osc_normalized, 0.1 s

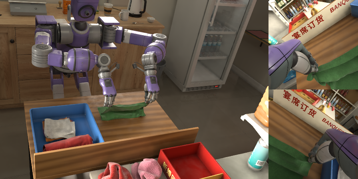R 562 56 111, 1 5 -100, 100 -1 1, 0, tips 15 38 126, 20 51 126, 4 48 126, -13 47 122. L 568 266 111, 0 -5 -100, -100 1 0, 0, tips 15 -41 125, 20 -49 125, 4 -49 126, -13 -47 122. Base. Camera 1634 -404 927, -75 41 -52, 39 91 16

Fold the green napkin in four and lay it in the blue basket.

[-0.050, -0.004, -0.020, -0.004, -0.030, 0.000, 1.00, 0.000, 0.000, 0.000, 0.000, 0.000, 0.000, 0.000, 0.000, 0.000, 0.000, 0.000, 0.000, -0.045, -0.001, -0.013, 0.004, -0.013, -0.014, 1.00, 0.000, 0.000, 0.000, 0.000, 0.000, 0.000, 0.000, 0.000, 0.000, 0.000, 0.000, 0.000, 0.000, 0.000, 0.000]
